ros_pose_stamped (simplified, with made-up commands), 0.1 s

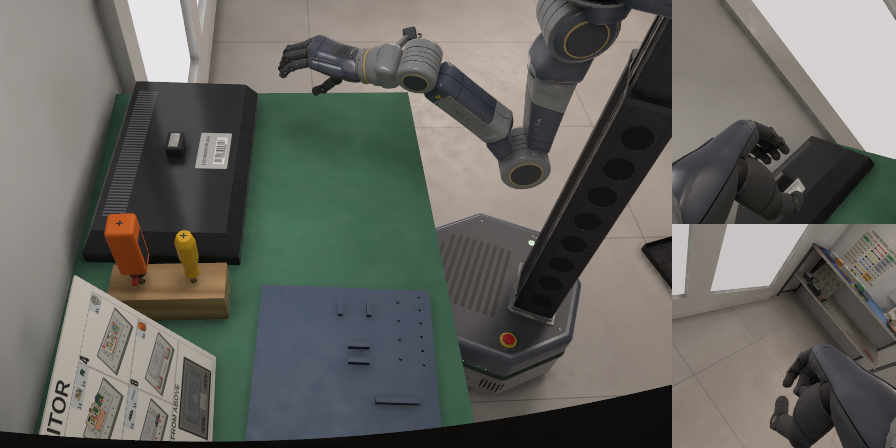R 532 -635 77, 0 0 -100, 73 -69 0, 4, tips 18 33 106, 18 61 108, 7 43 74, -10 40 66, -22 39 60. L 505 270 213, 58 1 -82, -82 0 -58, 51, tips 15 -14 125, 22 -79 126, 3 -80 126, -13 -80 122, -28 -82 109. Base. Camera 146 1099 935, 19 -58 -79, -93 -37 4
right_pose: {position: {x: 0.5324, y: -0.6347, z: 0.0773}, orientation: {x: 0.919, y: 0.395, z: -0.001, w: 0.001}}
right_gripper: {position: 0.0044}
right_thumb: {thumb_x: 0.0180, thumb_y: 0.0327, thumb_z: 0.1061}
right_index: {index_x: 0.0181, index_y: 0.0608, index_z: 0.1075}
right_middle: {middle_x: 0.0067, middle_y: 0.0434, middle_z: 0.0741}
right_ring: {ring_x: -0.0101, ring_y: 0.0403, ring_z: 0.0660}
right_little: {little_x: -0.0216, little_y: 0.0387, little_z: 0.0599}
left_pose: {position: {x: 0.5047, y: 0.2701, z: 0.2127}, orientation: {x: -0.675, y: 0.673, z: -0.213, w: 0.216}}
left_gripper: {position: 0.0507}
left_thumb: {thumb_x: 0.0149, thumb_y: -0.0138, thumb_z: 0.1245}
left_index: {index_x: 0.0216, index_y: -0.0794, index_z: 0.1258}
left_middle: {middle_x: 0.0034, middle_y: -0.0796, middle_z: 0.1255}
left_ring: {ring_x: -0.0126, ring_y: -0.0802, ring_z: 0.1220}
left_little: {little_x: -0.0278, little_y: -0.0820, little_z: 0.1091}
base: {forward: 0.0000, left: 0.0000, turn_left: 0.000}

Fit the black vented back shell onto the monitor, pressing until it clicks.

finished: true
